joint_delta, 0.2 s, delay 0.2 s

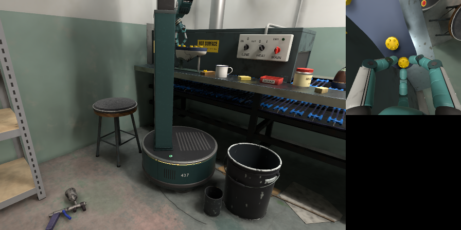R joints -101 47 47 -37 -110 -72, 44 510 883, 0 0 -100, -96 26 0, 29, tips 0 -23 151, 20 12 152, -20 11 152. Torso joints 703. Base. Camera -197 -1219 910, 11 93 -35, 99 -11 3

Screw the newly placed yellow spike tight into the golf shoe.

R498370755515704039502t500499501i501500500m498501501 B500500500
